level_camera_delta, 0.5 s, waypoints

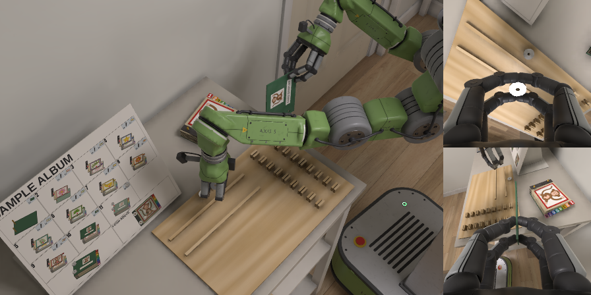R 186 1062 1034, -52 64 -56, -63 16 76, 0, tips 18 -6 145, 18 6 146, -18 7 146, -18 -5 145. L -29 1138 711, 0 100 -1, 17 1 99, 0, tips 18 6 130, 18 -3 130, -18 -7 130, -18 4 130. Base. Camera 1236, -1 80 59, 100 1 0

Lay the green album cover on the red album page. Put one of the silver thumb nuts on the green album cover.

R469511507467530496500t500531478i500457465m500457465r500540467 L474462606501524499500t500497498i500505497m500507497r500494497 B500500500
